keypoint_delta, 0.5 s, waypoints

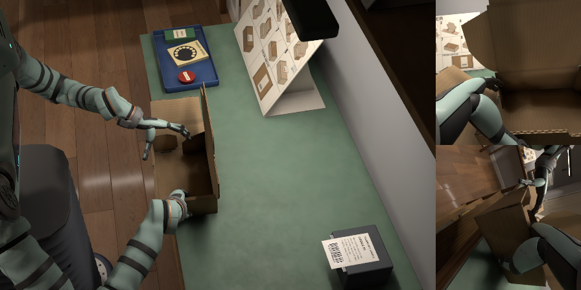R -86 1275 895, 41 90 15, -13 -11 99, 5, tips 12 33 103, 18 50 104, 4 51 105. L -148 1243 1074, 33 77 -55, -88 4 -48, 81, tips 13 27 94, 19 -105 94, 2 -107 94. Base. Camera 2095, -1 75 66, 100 1 0

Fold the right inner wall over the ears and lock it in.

R497511498506497506507498497t502508498i500494498m500496498 L501501499500499500500500500t500500500i491499498m507507502 B500500500
